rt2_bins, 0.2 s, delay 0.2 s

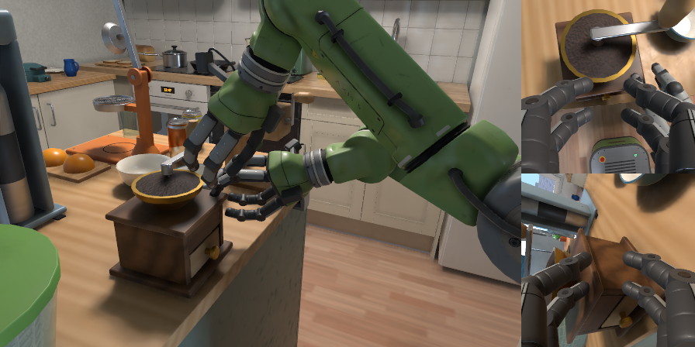R 619 -23 99, 89 22 -39, -27 -44 -86, 30, tips 18 -23 146, 18 23 146, -18 23 146, -18 -29 147. L 592 58 188, 49 -7 -87, -13 -99 1, 30, tips 19 23 146, 18 -23 147, -18 -23 146, -18 23 147. Camera 322 493 393, 38 -84 -39, -91 -42 2

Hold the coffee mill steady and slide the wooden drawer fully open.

0 128 128 128 128 128 128 194 128 128 128 128 128 128 128 128 128 128 128 128 121 127 94 125 124 138 194 128 128 128 128 128 128 128 128 128 128 128 128
